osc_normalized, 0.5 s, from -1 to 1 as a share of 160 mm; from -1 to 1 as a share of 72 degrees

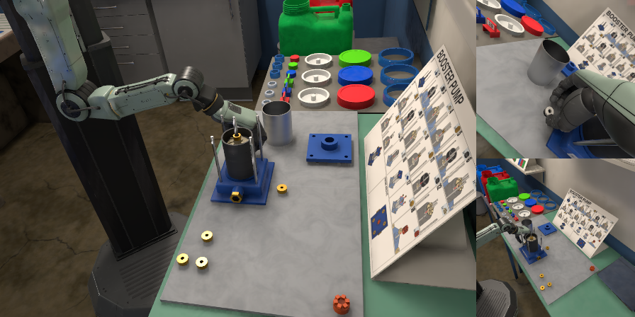R 319 350 851, 0 0 -100, 50 87 0, 31, tips 19 31 149, 31 81 150, 9 80 150, -13 48 80. Base. Camera 1186 -53 1548, -73 31 -61, 48 87 -13

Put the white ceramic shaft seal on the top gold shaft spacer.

[-0.002, 0.000, -0.133, 0.000, 0.000, 0.000, 0.47, 0.000, 0.000, 0.000, 0.000, 0.000, 0.000, 0.000, 0.000, 0.000, 0.000, 0.000, 0.000, 0.000, 0.000, 0.000]
